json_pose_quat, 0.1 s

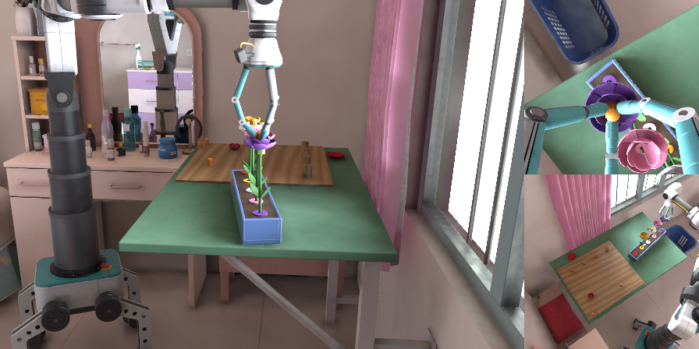R 409 -791 1031, -1 1 -100, -11 99 1, 12, tips 0 -11 199, 12 7 199, -11 7 199. Base. Camera 22 -1792 1253, 35 89 -28, 93 -36 2
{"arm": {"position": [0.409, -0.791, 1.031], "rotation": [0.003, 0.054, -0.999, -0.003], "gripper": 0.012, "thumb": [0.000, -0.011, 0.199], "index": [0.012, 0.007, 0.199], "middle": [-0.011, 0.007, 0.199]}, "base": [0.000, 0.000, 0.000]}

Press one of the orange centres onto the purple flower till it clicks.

{"arm": {"position": [0.411, -0.794, 1.031], "rotation": [0.004, 0.112, -0.994, -0.004], "gripper": 0.000, "thumb": [0.000, -0.007, 0.197], "index": [0.004, 0.003, 0.196], "middle": [-0.005, 0.004, 0.197]}}
